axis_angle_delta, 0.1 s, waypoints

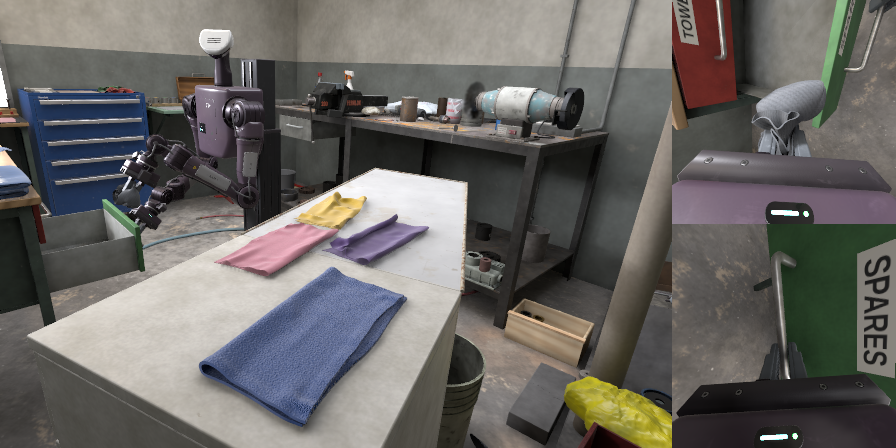R 457 -45 517, 73 25 -64, 65 1 76, 12. L 509 163 735, 58 0 -81, -81 -1 -58, 16. Base. Camera 875 1624 1160, -63 -70 -34, -75 66 4

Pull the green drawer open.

right position: -1.3 0.0 -0.2; rotation: 0.81 0.40 -0.43 0.5; gripper: 0.0
left position: 0.0 0.1 0.1; rotation: 0.73 0.69 -0.03 0.5; gripper: 1.4
base: 0.0 0.0 0.0
